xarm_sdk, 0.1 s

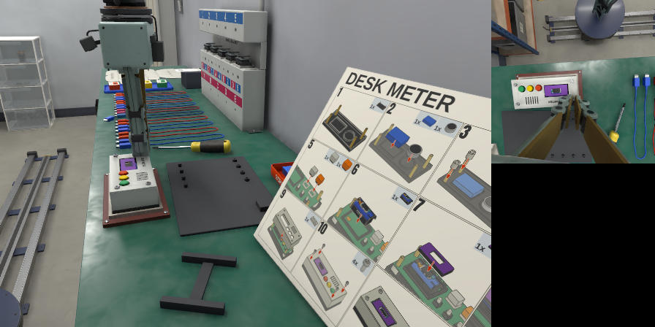R 659 317 79, 0 0 -100, -62 78 0, 7. Base. Camera 1214 -178 346, -48 79 -40, 85 52 1
arm.set_servo_cartesian([658.8, 316.6, 78.7, -180.0, 0.0, -141.3])
arm.set_gripper_position(35)
base.move(0.0, 0.0, 0.0)

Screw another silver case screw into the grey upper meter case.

arm.set_servo_cartesian([658.9, 316.5, 78.8, -180.0, 0.0, -140.9])
arm.set_gripper_position(70)
